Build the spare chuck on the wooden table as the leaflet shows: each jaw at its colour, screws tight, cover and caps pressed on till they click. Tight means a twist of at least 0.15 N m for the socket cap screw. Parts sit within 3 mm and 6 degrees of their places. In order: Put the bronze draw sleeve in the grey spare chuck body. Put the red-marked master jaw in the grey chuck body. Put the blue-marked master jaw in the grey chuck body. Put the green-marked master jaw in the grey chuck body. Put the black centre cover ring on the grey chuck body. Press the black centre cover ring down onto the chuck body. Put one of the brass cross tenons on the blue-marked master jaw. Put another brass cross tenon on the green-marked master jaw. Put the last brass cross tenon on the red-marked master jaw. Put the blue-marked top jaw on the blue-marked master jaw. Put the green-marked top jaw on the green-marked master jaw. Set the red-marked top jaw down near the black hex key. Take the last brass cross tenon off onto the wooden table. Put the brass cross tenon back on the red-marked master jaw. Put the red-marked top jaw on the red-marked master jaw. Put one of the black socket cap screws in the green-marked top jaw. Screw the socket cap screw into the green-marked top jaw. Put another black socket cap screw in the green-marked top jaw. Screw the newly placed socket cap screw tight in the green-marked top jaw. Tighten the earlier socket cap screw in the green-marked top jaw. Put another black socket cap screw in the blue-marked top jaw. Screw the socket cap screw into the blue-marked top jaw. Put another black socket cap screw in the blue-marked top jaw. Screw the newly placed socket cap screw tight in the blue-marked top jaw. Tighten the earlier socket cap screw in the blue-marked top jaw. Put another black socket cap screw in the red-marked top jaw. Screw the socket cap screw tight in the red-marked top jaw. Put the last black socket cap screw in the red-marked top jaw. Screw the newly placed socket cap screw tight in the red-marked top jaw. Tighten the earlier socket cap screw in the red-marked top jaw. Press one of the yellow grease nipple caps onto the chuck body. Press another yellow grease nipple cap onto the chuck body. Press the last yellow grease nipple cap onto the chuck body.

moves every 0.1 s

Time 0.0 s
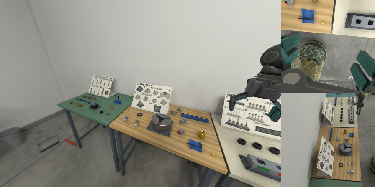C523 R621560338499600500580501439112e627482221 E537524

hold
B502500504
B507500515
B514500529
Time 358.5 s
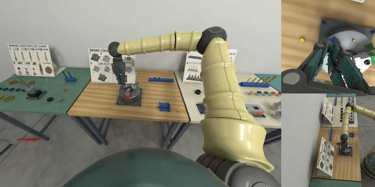C545 R465611396500600500599500483011e581535372 E485545

R499500500500505500500e500500500
R499500500501538500500e499493498
R500500499501551500500
R500500500500553501500e497485495
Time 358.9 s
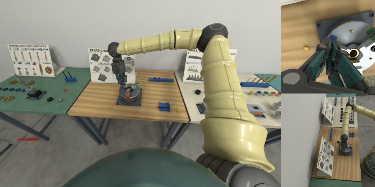C545 R465611396500600501580500440003e580532371 E485545

R500500500500552501500e498488496
R500500500500545500505
R500500500500509500500e499498499
R500500500500470500500e504511503
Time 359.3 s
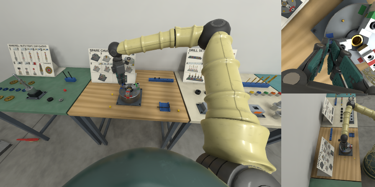C544 R465611396500600500550500413010e579529370 E485545

R500500500500452500500e504515505
R500500500500448500500e503514505
R499500500500448499500e503513504
R500500499500450499489e502513504
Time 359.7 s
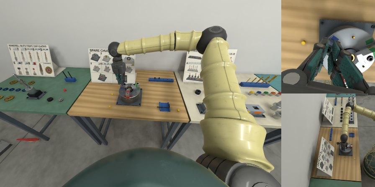C545 R465610396500600500598500480011e581535372 E485545

R500500500500479500500
R500500500500521500500e499496499
R500500500500546500500
R500500500500552500500e498485495
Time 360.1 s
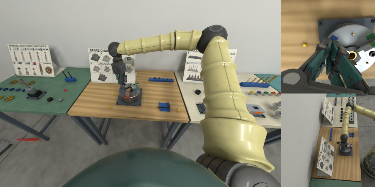C545 R465611396500600500587500451003e580534371 E485545

R500500500501554500500e497485495
R500500500500553500500e496485495
R500500500500543500500e497488496
R500500500500523500500
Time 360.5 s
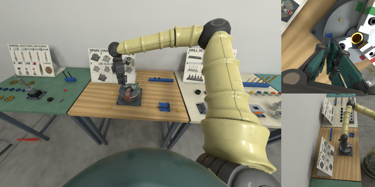C545 R465611396500600500542500409005e579528370 E485545

hold
hold
hold
R500499500500483500510e502506502
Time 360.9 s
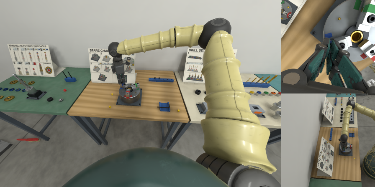C545 R465611396500600500541500409005e579528370 E485545

R500499500500463500504
R500499500500456500500e503512504
R500499499500459499504
R499500500501474500500e501507502
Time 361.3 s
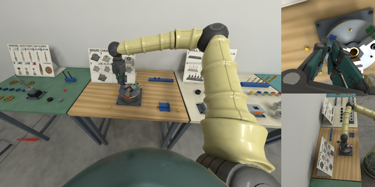C545 R465610396500600500586500449014e580532371 E485545

R500499500501491500500
R501496499500497500500
R502492497500495500500
R507492494500484500500e511501498
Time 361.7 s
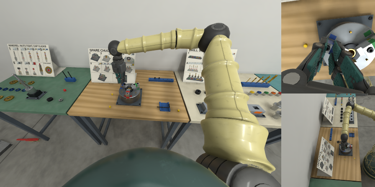C545 R466608395500600501591500458014e581532371 E485545

R513495491500474500500e514507499
R514501491500473499500e515508499
R511506493500478499500
R505507496500488500500
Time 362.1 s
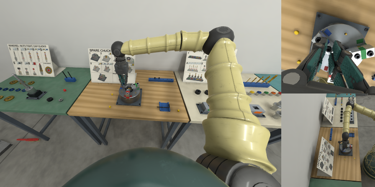C545 R471609392500600501600500492014e587535370 E485545

R501507498499496500500
R500504500
hold
R500501500500500500497
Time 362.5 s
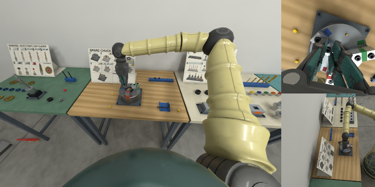C545 R471610392500600500600500494014e588536370 E485545

hold
hold
hold
R500501500500521500494e499496499
R500501500500543500494e497492498
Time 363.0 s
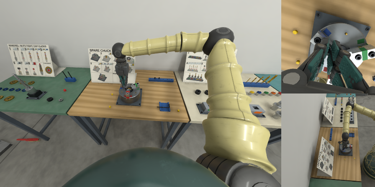C545 R471611392500600500598500482007e588535370 E485545

R500501500500550500500
R500501500500550500500e497487496
R500501500500550500500e497488496
R499501500500543500504e497490497
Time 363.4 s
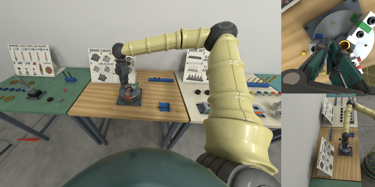C545 R472611392500600500559500419006e586530368 E485545

R499501500501507500500
R499501500501469500500e502509503
R500501500500451500500e504516505
R501501500500448500500e504514504
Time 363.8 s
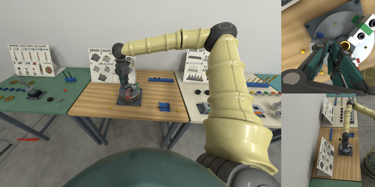C545 R471611392500600500577500436010e587532369 E485545

R500501500500448499500e503514504
R499501500500449499489
R499501501500479500500e501506502
R500501500500521500500
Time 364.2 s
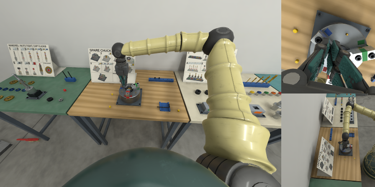C545 R471611392500600500600500492005e588536370 E485545

R500500500500546500500e498490497
R500500500500553500500e498490497
R500500500501553500500
R500500500501553500500e497484495
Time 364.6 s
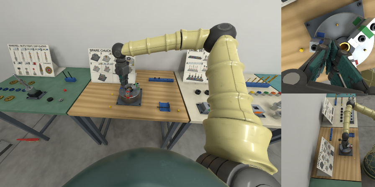C545 R471611392500600500568500427003e586530369 E485545

R500500500500532500510
R500500500500491500505
R500501500501460500500e504510503
R500501500501449500500e504516505
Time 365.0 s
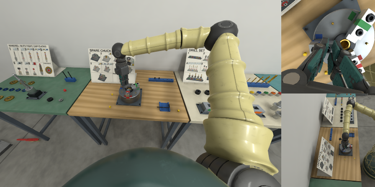C545 R471611392500600500569500428011e586531369 E485545

R500501500500447500500e504514504
R500501500500447499500e502514504
R499501500500458500489
R500501500500497500500e499502501
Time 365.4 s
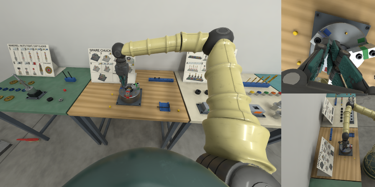C545 R471610392500600500600500493005e588536370 E485545

R500500500500534500500e498492498
R500500500500549500500e497488497
R500500500500552500500e497487496
R500500500500553500500e497485495
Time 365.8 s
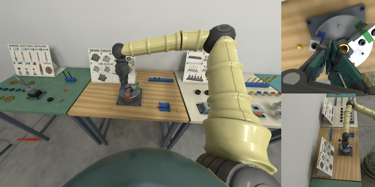C545 R471611392500600500577500436003e587532369 E485545

R500500500500549500510e497486495
R500500500501516500505
R500500500501475500500e502507502
R500500500500453500500e504515505
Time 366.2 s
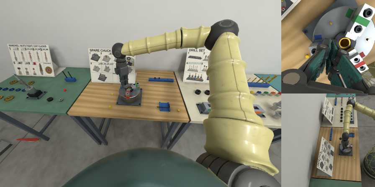C545 R472611392500600500560500420003e586530369 E485545

R500500500500448500500e503515505
R500500500501447499500e503513504
R500501500501447499500
R499501500500471500489
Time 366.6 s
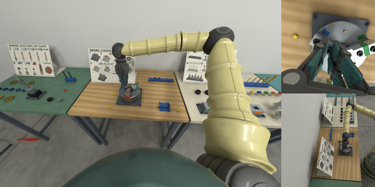C545 R471610392500600501599500487011e588535370 E485545

R500501500500513500500e500500500
R500501500500543500500
R500500500500552500500e497488497
R500500500500553500500
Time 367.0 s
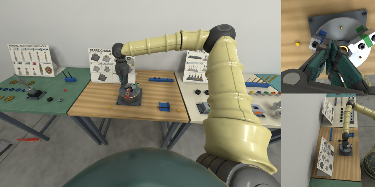C545 R471611392500600500589500454003e587533369 E485545

R500500500500553501500e497488496
R500500500500539500510
R500500501500500500505e500501500
R500500501500468500500e503510503
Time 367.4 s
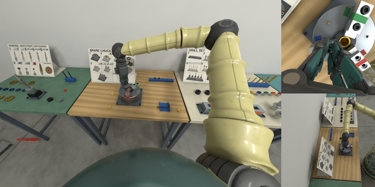C545 R472611392500600500552500415011e586529368 E485545

R500501500500466500497
R500501500500476500500
R499501500501482500503e501506502
R500501500501483500500
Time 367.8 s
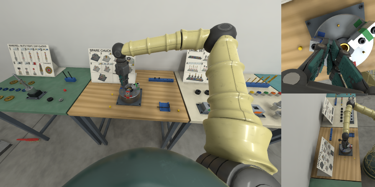C544 R471611392500600500582500442010e587532369 E485545

R501501500500483500500
R500501500500482500500e501506502
R499501500500472499500
R499501501500459499489e502510503
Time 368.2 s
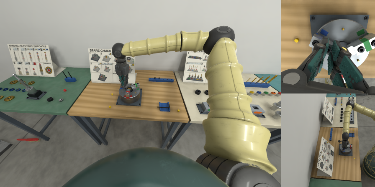C545 R471611392500600500596500471010e587535370 E485545

R500501500500478500500
R500501499500518500500e500498499
R500500500500544500500
R500500500500552500500e498487496
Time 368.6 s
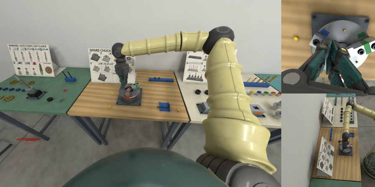C545 R471610392500600500592500462004e587534370 E485545

R499500500500483500500e501506502
hold
hold
hold
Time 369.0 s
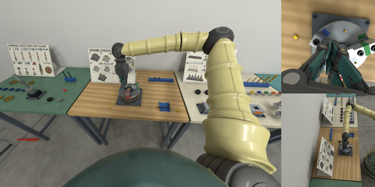C545 R471611392500600500597500476003e587535370 E485545

hold
R500500499500489500510
R500501499501483500495
R500501499501502500500e501501500
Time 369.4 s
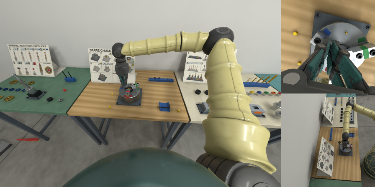C545 R471611392500600500599500489005e587535370 E485545

R500502500500525500500e500500500
R500502500499535500500
R500502500500537501500e499491497
R500502500501538500500
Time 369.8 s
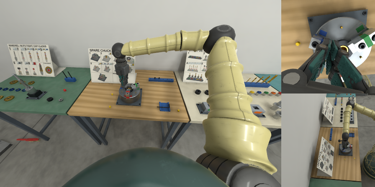C545 R471611392500600500585500448004e587533370 E485545

R500500500500498500500e500500500
hold
hold
R500500500500501500500
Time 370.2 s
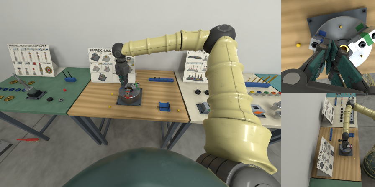C545 R471611392500600500586500450003e587533369 E485545

hold
R500500500500500500510
R500500500500488500505
R500499500500471500508e502508502
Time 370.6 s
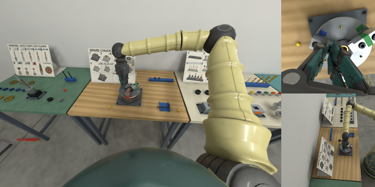C545 R471610392500600500590500456011e587533370 E485545

R500500500500473500500
R500500500500488500500
R500497501
R501494501
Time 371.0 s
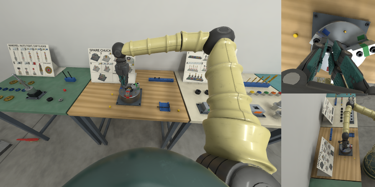C545 R472610392500600500598500479014e588535370 E485545

R510491506500500500500
R520490512500499500506e518501495
R531492519500498500500e526505493
R540497525500498500509e531507491
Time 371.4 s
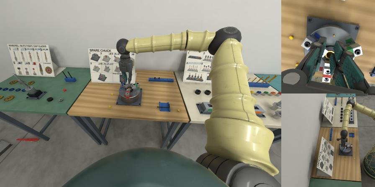C545 R480606397500600500598500481020e595535368 E485545

R544500528500498500500e533509490
R545501528500498499503e532511490
R544505527500498499500e529511490
R543509527500498499503e527511490
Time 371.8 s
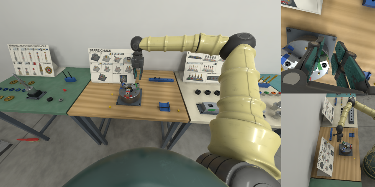C545 R497607408500600500599500484026e609540363 E485545

R543513527501498500500e526512490
R543515527501498500500e524513490
R542515526500498499500e521513491
R542516527500498499500e520513491
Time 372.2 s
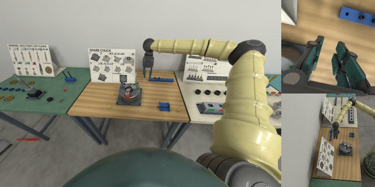C545 R516612420499600500599501487030e620545359 E485545

R542516527501497500500e519512491
R543516526501497500503e517512492
R541515525500498499500e514510493
R538515524500498499500e512511494
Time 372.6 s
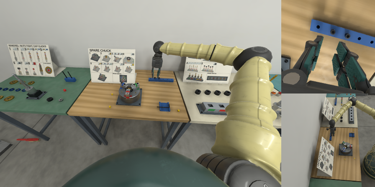C545 R537621433500600499600500491033e627551355 E485545

R530512519
R520508512501499500500
R509502506
R502500501
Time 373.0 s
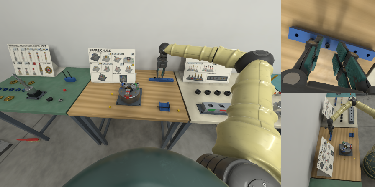C545 R547625439499600500600501493033e630553354 E485545

hold
hold
R499502500500500499493
R498506500500500499487
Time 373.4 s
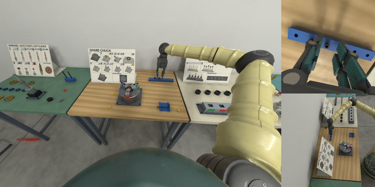C545 R547625439500600500600500493029e630553354 E485545

R497510499
R498511499500499500500
R499509499
R499506499
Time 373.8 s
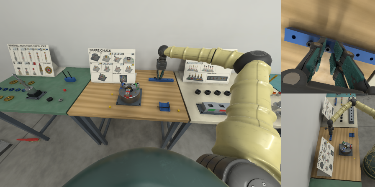C545 R546629439500600500600500494020e629554355 E485545

R499503499
hold
R499499500500500500480
hold
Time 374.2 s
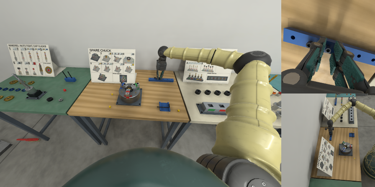C545 R546630439500600500600500494016e629554355 E485545

hold
hold
hold
hold
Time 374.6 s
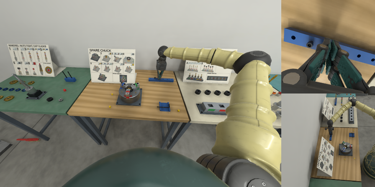C545 R546630439500600500600500494003e629554355 E485545

R500497500e501503500
R500492499
R499484499
R497476498
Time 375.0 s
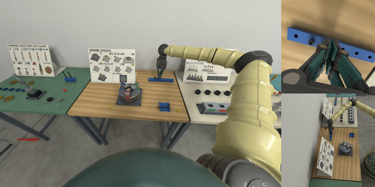C545 R546625438500600500600500494003e630554354 E485545

R492473493500499500500
R485473486500498500500e499492499
R476476477500496499500
R468479470500495499500
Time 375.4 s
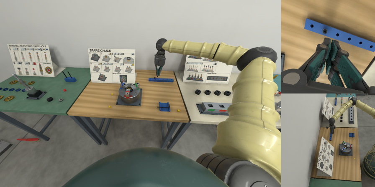C545 R538615431501600501600499498003e629550354 E485545

R463480467500495500500e493489502
R463481465499495500500e492491503
R464482465499494500500e489488504
R463483465499494500500e487487505
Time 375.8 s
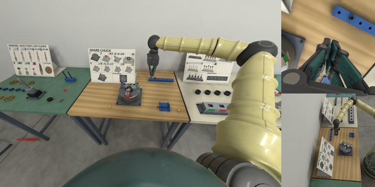C545 R524607418501600501600499505003e625544355 E485545

R462482465499494501500e485488506
R462482466499495501500e485488506
R462485465499495500500e482486507
R462489464499494500500e478488509
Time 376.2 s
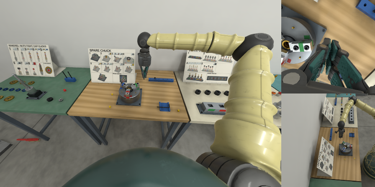C545 R506600401501600500599499515003e618538358 E485545

R461493464499494500500e478490509
R461497464500495501500e477490509
R460499463500495501500e474491510
R461500464499494500500e472492511
